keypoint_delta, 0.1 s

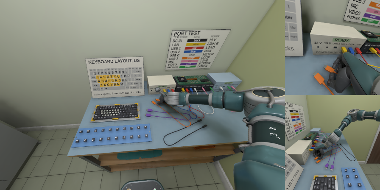R 127 569 496, -39 91 15, 38 1 92, 5, tips 17 31 106, 18 60 108, 7 43 74, -10 40 66, -22 39 59. Base. Head -4 45. Camera 567, 0 71 70, 100 0 0

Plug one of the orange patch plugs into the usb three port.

R500494500502500505498499496t502517492i503484490m500500497r500500497l501500497 B500500500
